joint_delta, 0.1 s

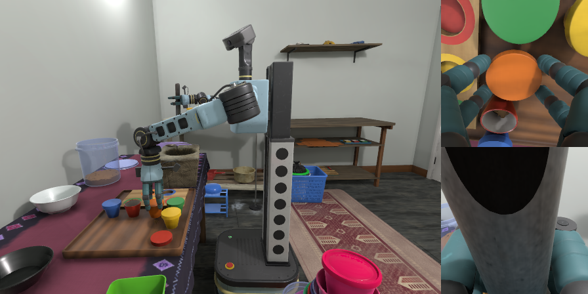R joints -39 69 46 133 52 -19 118, 523 -322 1077, 95 31 -5, 31 -95 0, 0, tips 19 12 115, 19 -17 84, -19 -20 80, -19 10 103. L joints 89 90 -108 109 84 -72 -57, 378 439 766, 0 0 -100, -23 97 0, 45, tips 19 30 131, 19 -31 131, -19 -33 131, -19 31 131. Torso joints 604. Base. Camera 118 1118 1106, 5 -97 -22, -100 -5 -2

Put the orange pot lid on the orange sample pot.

R494510518502520479495500t500512490i500496501m500497504r500508489 L499501499500500502499510t500507500i500493500m500494500r500507500 B500500500
